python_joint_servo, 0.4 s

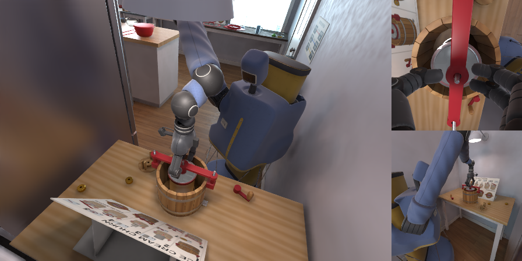R joints 149 -1 -114 96 -58 57 -27, 589 209 202, -2 -1 -100, -79 -61 2, 45, tips 0 -34 158, 15 33 160, -15 33 160. Torso joints 319. Base. Camera 810 577 738, -44 -62 -65, -85 52 8
arm.servo_j([2.603, -0.015, -1.986, 1.674, -1.004, 1.000, -0.477])
arm.gripper.move(0.045)
arm.move_thumb(0.000, -0.034, 0.158)
arm.move_index(0.015, 0.033, 0.160)
arm.move_middle(-0.015, 0.033, 0.160)
torso.move(0.319)
base.move(0.000, 0.000, 0.000)

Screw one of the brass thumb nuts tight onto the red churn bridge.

arm.servo_j([2.665, 0.066, -1.981, 1.716, -0.967, 0.899, -0.560])
arm.gripper.move(0.042)
arm.move_thumb(0.000, -0.033, 0.159)
arm.move_index(0.015, 0.031, 0.159)
arm.move_middle(-0.015, 0.032, 0.160)
